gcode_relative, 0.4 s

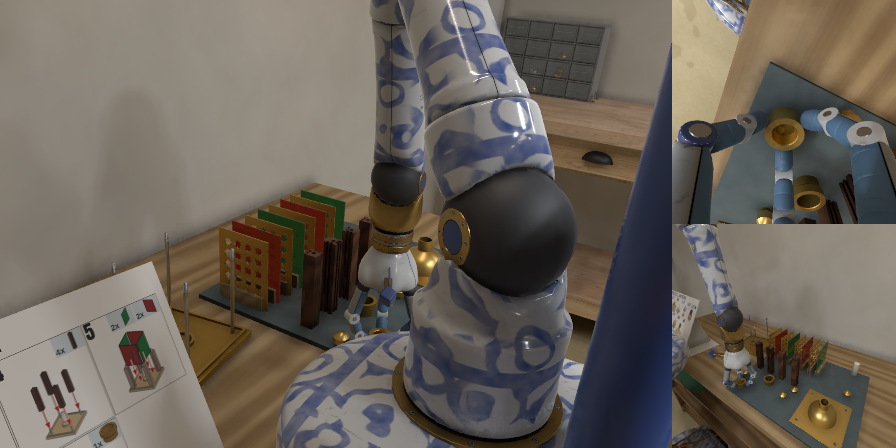R 274 -241 34, 0 0 -100, 100 -6 0, 35, tips 0 -26 146, 23 13 147, -21 12 147. Base. Camera -53 478 542, 47 -80 -39, -85 -53 6

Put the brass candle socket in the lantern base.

G91 G1 X0.0 Y0.0 Z0.0 A0.0 B0.0 C0.0 S15.9
M100 (thumb) 0.0 7.1 -2.6
M100 (index) -9.2 -5.6 -4.0
M100 (middle) 9.5 -5.6 -5.0
